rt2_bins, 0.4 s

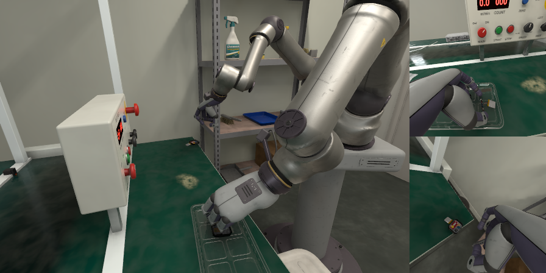R 526 44 73, -6 -3 -100, 72 -69 -2, 13, tips 17 26 114, 25 76 114, 6 36 98, -11 30 88. L 442 515 18, 24 -43 -87, -83 -56 5, 16, tips 17 -24 137, 25 -78 138, 6 -36 99, -11 -30 88. Camera 425 892 348, 13 -93 -35, -99 -13 -3

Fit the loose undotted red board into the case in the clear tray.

0 128 128 128 128 128 128 223 128 128 128 128 128 128 128 128 128 128 128 128 128 129 129 128 128 128 234 128 124 128 128 132 128 128 128 128 128 128 128
